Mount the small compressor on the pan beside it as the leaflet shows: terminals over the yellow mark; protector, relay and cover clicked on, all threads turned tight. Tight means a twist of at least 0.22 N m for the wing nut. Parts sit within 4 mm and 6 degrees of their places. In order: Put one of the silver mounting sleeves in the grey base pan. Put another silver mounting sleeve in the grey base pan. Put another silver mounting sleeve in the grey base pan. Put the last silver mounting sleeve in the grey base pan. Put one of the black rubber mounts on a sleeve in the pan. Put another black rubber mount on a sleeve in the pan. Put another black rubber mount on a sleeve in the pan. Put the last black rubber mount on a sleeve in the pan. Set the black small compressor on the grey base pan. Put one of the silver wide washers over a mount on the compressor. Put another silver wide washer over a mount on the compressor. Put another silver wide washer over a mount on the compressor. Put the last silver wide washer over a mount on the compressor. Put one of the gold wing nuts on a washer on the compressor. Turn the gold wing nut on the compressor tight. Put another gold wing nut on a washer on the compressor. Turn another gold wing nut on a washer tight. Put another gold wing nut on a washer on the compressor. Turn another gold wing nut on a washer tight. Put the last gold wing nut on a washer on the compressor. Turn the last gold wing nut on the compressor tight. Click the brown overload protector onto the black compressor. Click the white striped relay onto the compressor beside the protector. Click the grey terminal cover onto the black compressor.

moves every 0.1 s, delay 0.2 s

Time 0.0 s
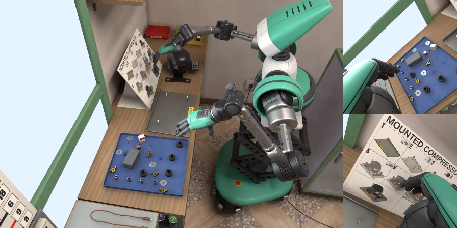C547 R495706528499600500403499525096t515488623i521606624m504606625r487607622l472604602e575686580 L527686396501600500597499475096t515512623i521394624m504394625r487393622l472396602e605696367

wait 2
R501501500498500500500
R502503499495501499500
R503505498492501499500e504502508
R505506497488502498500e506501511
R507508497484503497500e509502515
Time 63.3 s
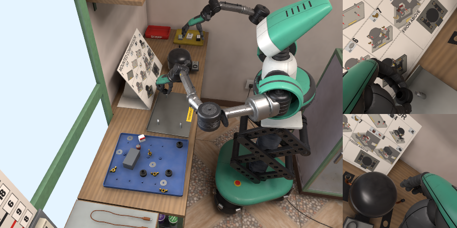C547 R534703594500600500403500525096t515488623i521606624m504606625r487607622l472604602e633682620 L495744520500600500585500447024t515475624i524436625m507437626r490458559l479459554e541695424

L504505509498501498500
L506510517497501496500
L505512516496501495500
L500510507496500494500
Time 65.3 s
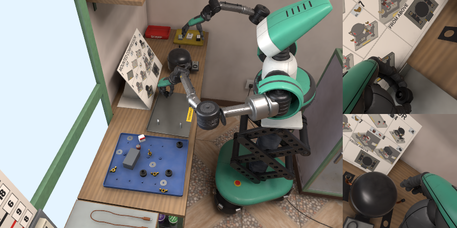C547 R535703594500600500403500525096t515488623i521606624m504606625r487607622l472604602e633682620 L497752524502600498584498446025t515475625i524435626m507435626r490458559l479459554e541698429

L500509500
L500506500
L500503500
Lt502494499
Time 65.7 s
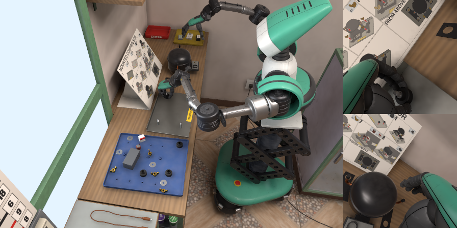C547 R534703594500600500403500525096t515488623i521606624m504606625r487607622l472604602e633682620 L497756524500600499584500446025t515476625i524435626m507436626r490458559l479459554e541700429

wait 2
Lt501497499i500502499m500502499
Lt499500500i499500500m500500501
Lt500501500i500499500m500499500
Lt500502500i500498500m500498500
Lt500502500i500497500m500497500
Lt500503500i500497500m500497500
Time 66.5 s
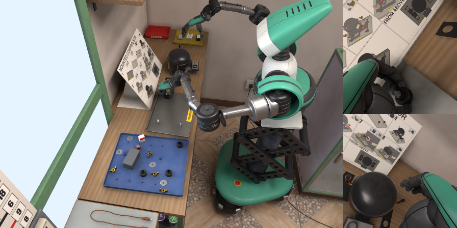C547 R535703594500600500403500525096t515488623i521606624m504606625r487607622l472604602e633682620 L497757525500600500584500446027t515477625i524435625m507435626r490458559l479459554e541700429

Lt500508500i500491500m500488500r500500502l500500502
Lt500515500i500486500m500481499r500502503l500500503
Lt500517499i500487500m499479498r500502504
L499500500t500514499m499479499r500502503
Lt500502500m499480500r500500502l500500502
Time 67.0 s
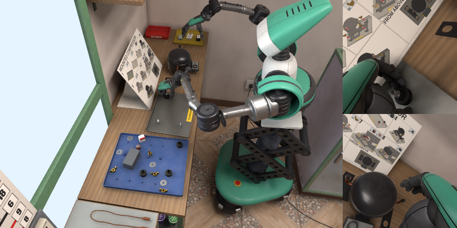C547 R535703594500600500403500525096t515488623i521606624m504606625r487607622l472604602e633682620 L498757525500600499584500446043t515485625i524425626m507429625r490459561l478459555e541700429

Lt500495500m499480500r500500502
Lm500480500
Lt500495500m500479500r500500502l500501501
Lm500479500
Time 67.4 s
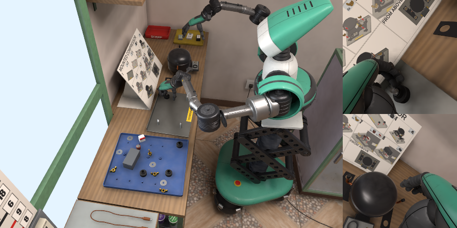C547 R535703594500600500403500525096t515488623i521606624m504606625r487607622l472604602e633682620 L499758524500600500584500446059t515494624i524418625m506422624r490460564l478459558e541701428

Lm500478500
Ll501501501
Lm499478500
L494493500m499479500
L494480498m499479500
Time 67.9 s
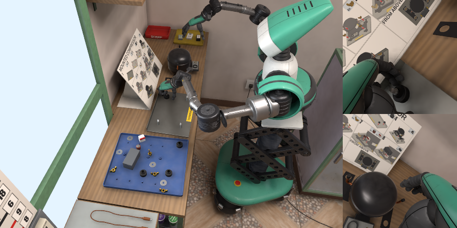C547 R535703594500600500403500525096t515488623i521606624m504606625r487607622l472604602e633682620 L499757524500600500584500446056t515489624i524417625m507419624r490460566l478461559e541701428

L494472486
L497476467m499492500
L500483452500501499500m500506501e511489456
L502489444m500515501e516490450
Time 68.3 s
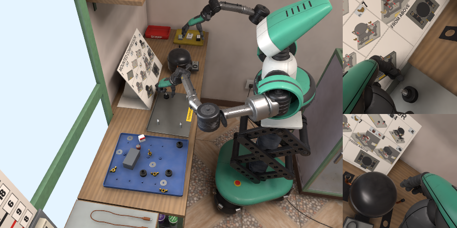C547 R534703594500600500403500525096t515488623i521606624m504606625r487607622l472604602e633682620 L497750521500600499584500446066t515489624i524417625m506399625r490460566l479461560e541698426

L502492442500502500500m501516500e521492449
L502495441e525495450
L501494441e528494453
L502494441500501499500
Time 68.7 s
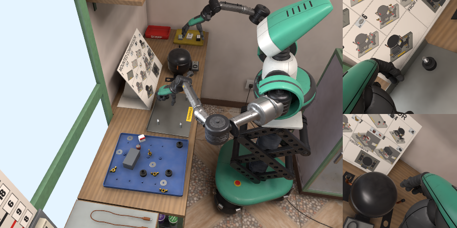C547 R535703594500600500403500525096t515488623i521606624m504606625r487607622l472604602e633682620 L498746499499600500583500444058t515489624i524417625m506414625r490460566l479461560e547695407

L502495441
L502496441500501499500
L502498441499501500500
L501499442500502500500
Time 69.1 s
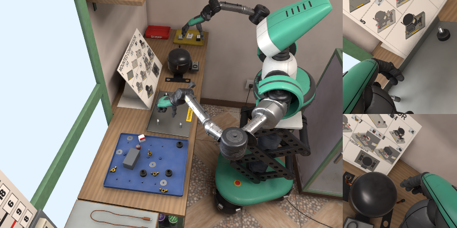C547 R534703594500600500403500525096t515488623i521606624m504606625r487607622l472604602e633682620 L499744476500600500582500443057t515489624i524417625m507417625r490460566l479461560e560693389

L501501442
L501503441
L502505441499501500500
L502506441
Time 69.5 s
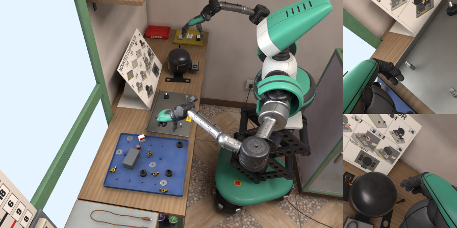C547 R535703594500600500403500525096t515488623i521606624m504606625r487607622l472604602e633682620 L499744452500600500581500442057t515489624i524417625m507417625r490460566l479461560e575691377

L502506441
L502506441500501499500
L502506442
L502506442500501500500
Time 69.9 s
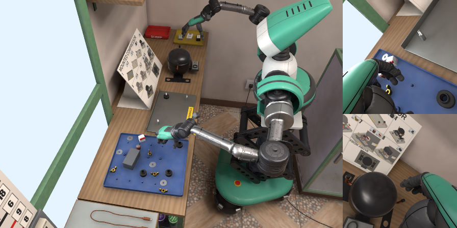C547 R535703594500600500403500525096t515488623i521606624m504606625r487607622l472604602e633682620 L500746432500600500581500441057t515489624i524417625m507417625r490460566l479461560e589688370

L502506445499501500500e517500495
L501505451
L501503466500501500500
L501502483
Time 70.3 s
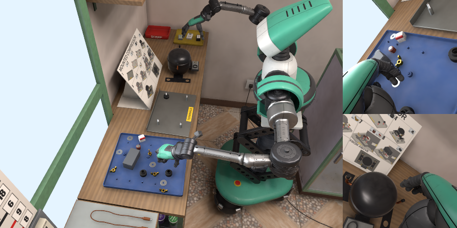C547 R535703594500600500403500525096t515488623i521606624m504606625r487607622l472604602e633682620 L501749406500600500579500439057t515489624i524417625m507417625r490460566l479461560e598687368

hold
L500500500
hold
L500501500t500498500i500503500m500503500
L500507501t500496500i500505500m500505500
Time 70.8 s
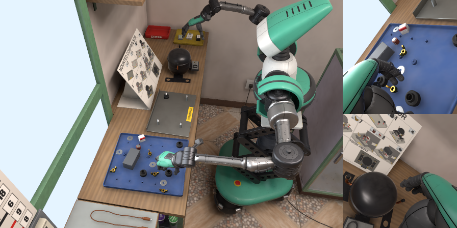C547 R535703594500600500403500525096t515488623i521606624m504606625r487607622l472604602e633682620 L501750400500600500579500439057t515489624i524417625m507417625r490460566l479461560e600687368

L500514501t500496500i500505500
L500518501t500496500i500505500m500505500
L500518500t500496500i500505500m500505500
L500515500t500496500i500505500m500505500
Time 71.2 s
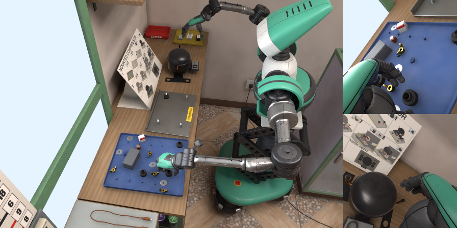C547 R535703594500600500403500525096t515488623i521606624m504606625r487607622l472604602e633682620 L501754400500600500579500439049t515486624i524422625m507421625r490460566l479461560e599687368

L500512500t500496500i500505500m500505500
L500506500t500496500i500505500m500505500
Lt500496500i500505500m500505500
Lt500496500i500506500m500505500
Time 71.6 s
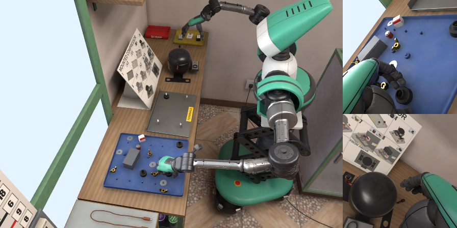C547 R535703594500600500403500525096t515488623i521606624m504606625r487607622l472604602e633682620 L501759400500600500579500439040t515482624i524427626m507427625r490460566l479461560e598688368

Lt500496500i500506500m500505500
Lt500496500i500506500m500505500
Lt500496500i500506500m500505500
Lt500499500i500506500m500505500
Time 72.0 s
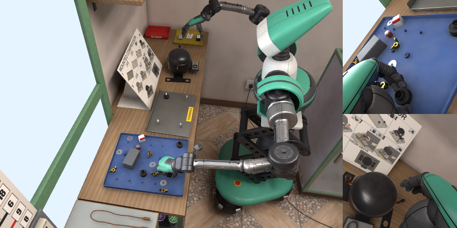C547 R535703594500600500403500525096t515488623i521606624m504606625r487607622l472604602e633682620 L501760400500600500579500439028t515477624i524435626m507434625r490460566l479461560e597688368

Lt500497499i499502499m500501499
Lt501493499i499503499m500501499r500499498l500499498
Li499501499r500500497l501500497
Lt501492499i500503499m499503499
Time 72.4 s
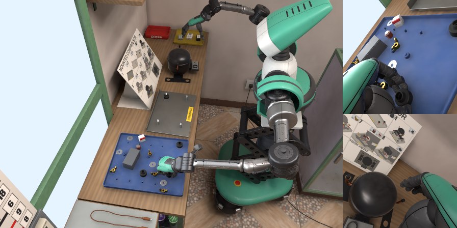C547 R535703594500600500403500525096t515488623i521606624m504606625r487607622l472604602e633682620 L501759400500600500579500439025t515478625i524438626m507437626r490460566l479461560e597688368

L501495506i500504499r500500497l500500498
L503486516r500500497l500500498
L506481530t500494499m500503499l500500498
L509482544
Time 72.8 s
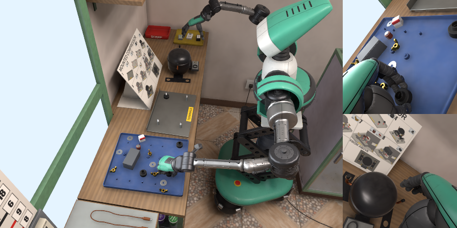C547 R534703594500600500403500525096t515488623i521606624m504606625r487607622l472604602e633682620 L501758401500600500579500439024t515475624i524437626m506436625r490460563l479461556e598688368

L510486553r500499498l500499498
L511487557
L511487557
L511487557
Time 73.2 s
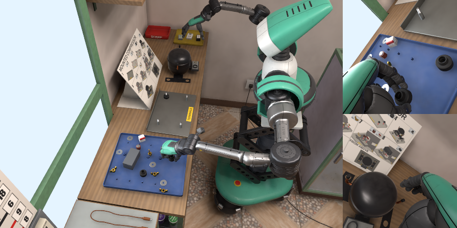C547 R535703594500600500403500525096t515488623i521606624m504606625r487607622l472604602e633682620 L505752419500600500579500439023t515475624i524438626m506436625r490460560l478460554e598687368

L511487557r500499499
L511489557501500499500
L511490557
L511491557
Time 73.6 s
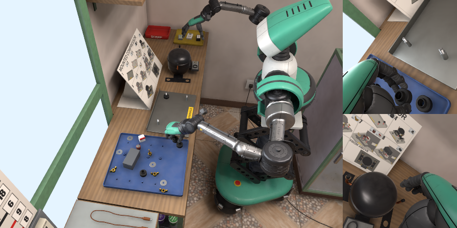C547 R535703594500600500403500525096t515488623i521606624m504606625r487607622l472604602e633682620 L509747442500600499579500439023t515475624i524438626m506436625r490459559l478460553e591688370

L512493558e463505518
L512494558e460504523
L512496557e459504527
L512498557e459506531
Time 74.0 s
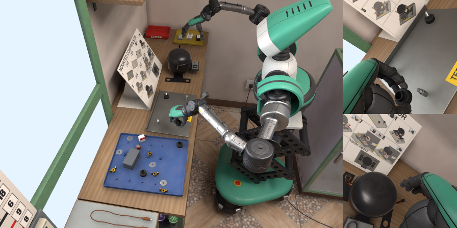C547 R534703594500600500403500525096t515488623i521606624m504606625r487607622l472604602e633682620 L513744462501600500579499439023t515475624i524438626m506436625r490459559l478460553e578691375

L512499557e459506537
L511498558e460506541
L512499558e463506545
L512498557e466504549
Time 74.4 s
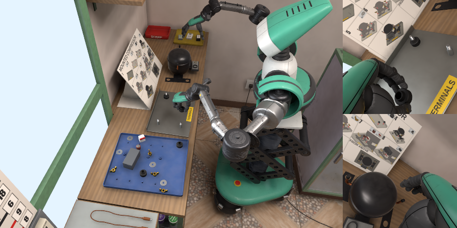C547 R534703594500600500403500525096t515488623i521606624m504606625r487607622l472604602e633682620 L517743484500600500579499439023t515475624i524438626m506436625r490459559l478460553e562692387

L511501552
L509507542
L506508528
hold
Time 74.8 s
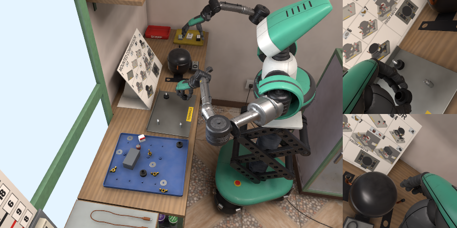C547 R535703594500600500403500525096t515488623i521606624m504606625r487607622l472604602e633682620 L522743507500600500579499439023t515475624i524438626m506436625r490459559l478460553e548694406

L501500503
hold
L500500500
L501501501500501501500
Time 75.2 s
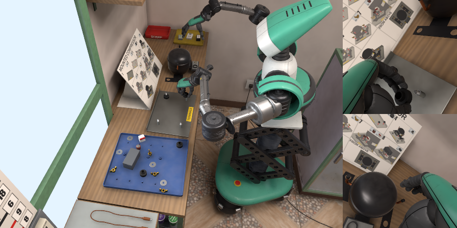C547 R535703594500600500403500525096t515488623i521606624m504606625r487607622l472604602e633682620 L524745514500600500579500439023t515475624i524438626m506436625r490459559l478460553e545696413

L505503509499501505500
L510505517499501508500
L508507516498500504500
L503509508497500498500
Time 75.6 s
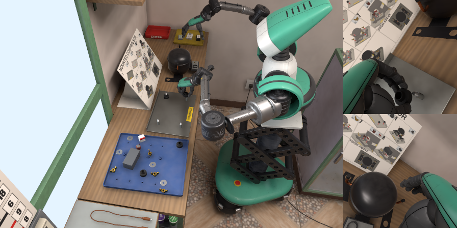C547 R534703594500600500403500525096t515488623i521606624m504606625r487607622l472604602e633682620 L524745516496600499579503439023t515475624i524438626m506436625r490459559l478460553e544697414

L498509502496500496500
L498508501497500496500
L498507500498500497500
L499505499
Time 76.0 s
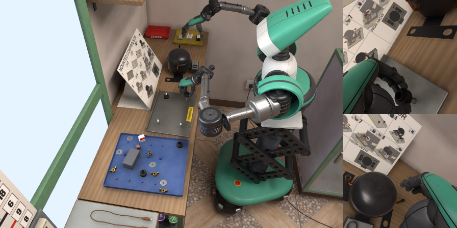C547 R534703594500600500403500525096t515488623i521606624m504606625r487607622l472604602e633682620 L525749519497600495579499438023t515475624i524438626m506436625r490459559l478460553e543698420

L501503500
L503501501
L503501499e500497499
L501501496500500501500
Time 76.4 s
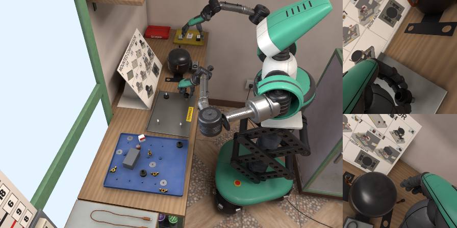C547 R535703594500600500403500525096t515488623i521606624m504606625r487607622l472604602e633682620 L525751520499600494579497439024t515476625i524438626m506436625r490459559l478460553e542699421

L502501497501500502500
L504501499503500503500
L503501499504500505500
L501502498505500507500t502493499i499504499
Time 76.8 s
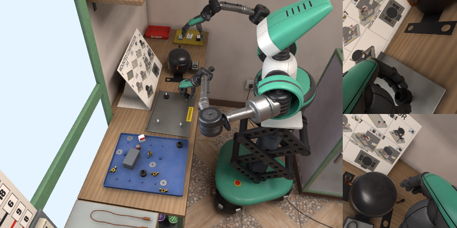C547 R534703594500600500403500525096t515488623i521606624m504606625r487607622l472604602e633682620 L526751519497600495579499439024t515476625i524438626m506436625r490459559l478460553e543698420

L500505499504500506500
L501508501
L500510501501500501500
L500511501
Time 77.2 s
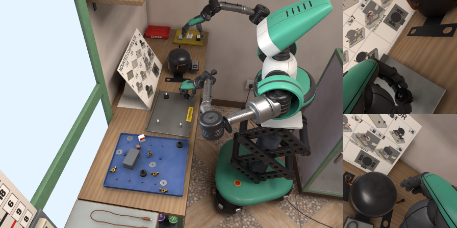C547 R535703594500600500403500525096t515488623i521606624m504606625r487607622l472604602e633682620 L526752519490600500579508439024t515476625i524437626m506436625r490459559l478460553e544700417

L501510500
L501508500
hold
hold
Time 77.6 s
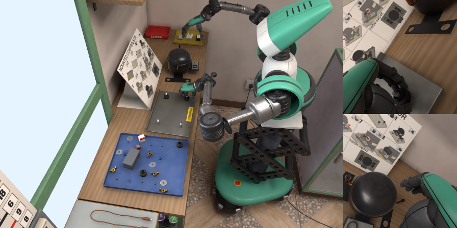C547 R535703594500600500403500525096t515488623i521606624m504606625r487607622l472604602e633682620 L526757519489599501579509439024t516475625i524438626m506435625r490459559l478460553e544702417

hold
Lt500497499i499502499m500502499
Lt501500500i500500501m500501500
Lt500501500i500499500m500499500
Lt500502500i500498500m500498500
Lt500503500i500498499m500498499
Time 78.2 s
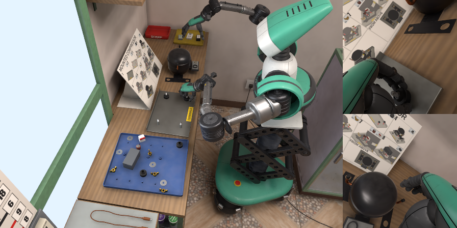C547 R535703594500600500403500525096t515488623i521606624m504606625r487607622l472604602e633682620 L526757519490599501579509439024t515475624i524438626m506435625r490459559l478460553e544703418

Lt500504501i500497500m500497500
Lt500510500i500488499m500492500r500500502l500500502
Lt500517500i500484500m500487500
Lt500522499i500485500m500487500
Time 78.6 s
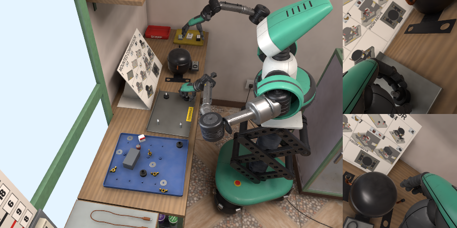C547 R535703594500600500403500525096t515488623i521606624m504606625r487607622l472604602e633682620 L526757519489599501579509439027t515476624i524435626m506432625r490459559l478460553e544703418

Lt500521499r500500502l500500502
Lt500517499
Lr500500502
Lr500500502l500500502
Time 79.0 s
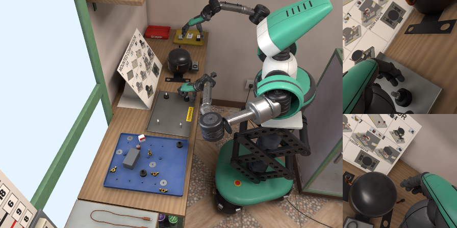C547 R535703594500600500403500525096t515488623i521606624m504606625r487607622l472604602e633682620 L526757519490599501579509439058t515491624i524418626m506418625r490459561l478460556e544703418

Lt501503500r500500502
Lt501501501r500500502
Lt501500501
Lt501499501r500501501
Lt501498500r500501501l501501501
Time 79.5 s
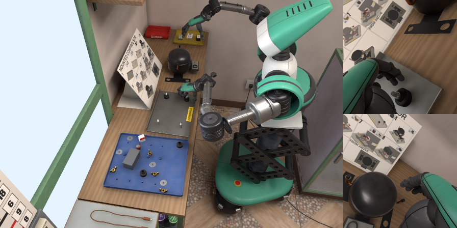C547 R535703594500600500403500525096t515488623i521606624m504606625r487607622l472604602e633682620 L526757519490599501579509439066t515498624i524417626m506417625r490459564l478460558e544703418

L500496498t501497500
L499483497t501496500r500500501
L493474488501497501500t500495500e501485489
L487475473500493500500t499494500
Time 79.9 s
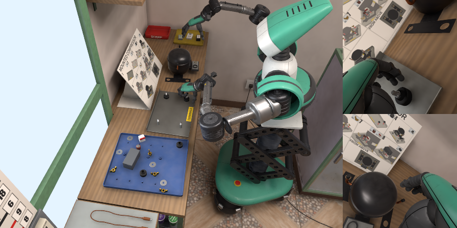C547 R535703594500600500403500525096t515488623i521606624m504606625r487607622l472604602e633682620 L526756519490600501579508439063t516496624i524417626m506417625r490460566l479461559e544703417

L481483459500490499500
L478490453500488499500
L477494450500487499500
L477495449500487498500e521491465
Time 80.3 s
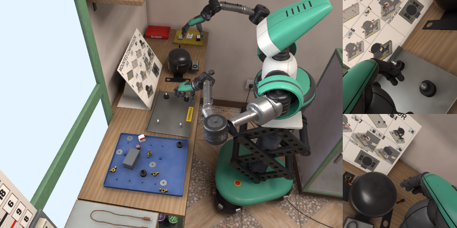C547 R535703594500600500403500525096t515488623i521606624m504606625r487607622l472604602e633682620 L521747507490600500584509447058t515490624i524417626m506417625r490460566l479461559e546698409

L477495449500487498500e522490467
L477494449500487499500e523491469
L477496449500487499500
L476495449500487499500
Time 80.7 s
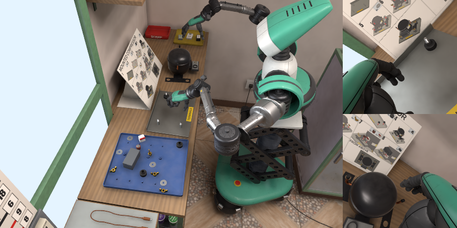C547 R535703594500600500403500525096t515488623i521606624m504606625r487607622l472604602e633682620 L511745487492600499593507463057t515490624i524417626m506417625r490460566l479461559e555695395

L476497449500487498500
L477497449500487499500
L477500449500487499500
L477501449500487499500
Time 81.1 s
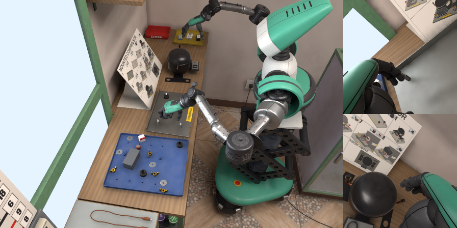C547 R534703594500600500403500525096t515488623i521606624m504606625r487607622l472604602e633682620 L502744467495600499598505481057t515490624i524417626m506417625r490460566l479461559e564693385

L476503449500487499500
L477504449500487499500
L477505449501487499500
L477505449501487499500
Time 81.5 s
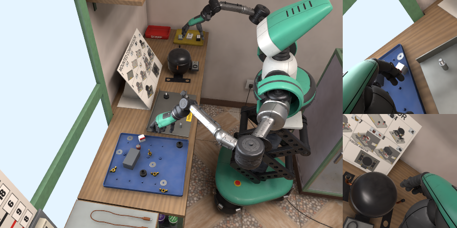C547 R535703594500600500403500525096t515488623i521606624m504606625r487607622l472604602e633682620 L493745446496600498600504498057t515490624i524417626m506417625r490460566l479461559e572692379

L477506448500487499500
L477506449500487499500
L477506449501487500500e501497499
L477506449501487500500
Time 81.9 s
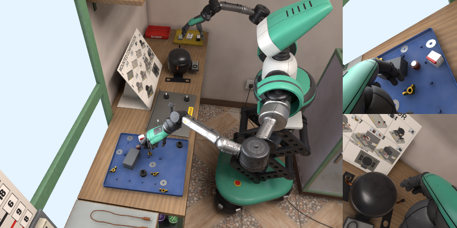C547 R535703594500600500403500525096t515488623i521606624m504606625r487607622l472604602e633682620 L483747426499600499599501516057t515490624i524417626m506417625r490460566l479461559e576692377

L479505452500488500500
L482505458500490499500
L487503471500493500500
L493501486500496500500
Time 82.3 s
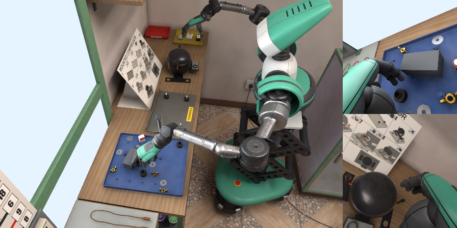C547 R535703594500600500403500525096t515488623i521606624m504606625r487607622l472604602e633682620 L475749408500600500595500531057t515490624i524417626m506417625r490460566l479461559e575691377

hold
hold
hold
L501507499499500501500t500497500i500502500m500503500
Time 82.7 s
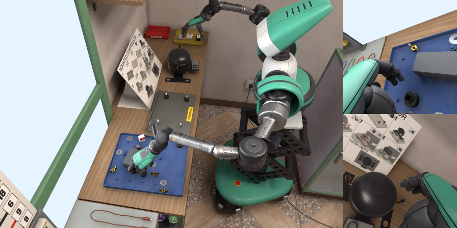C547 R534703594500600500403500525096t515488623i521606624m504606625r487607622l472604602e633682620 L472750401501600500593499538057t515490624i524417626m506417625r490460566l479461559e574692378

L502514497t500495500i500505500m500505500
L502519498t500495500m500505500
L501518499t500495500i500505500m500505500
L500516500t500496500i500506500m500505500
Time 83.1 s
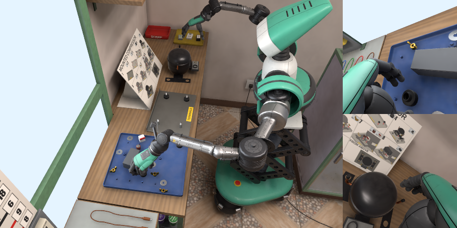C547 R535703594500600500403500525096t515488623i521606624m504606625r487607622l472604602e633682620 L472753400500600499593500538053t515487624i524419626m506420625r490460566l479461559e574692377

L500511500t500496500i500506500m500505500
L500506500t500496500i500506500m500505500
Lt500496500i500507500m500505500
Lt500496500i500507500m500505500
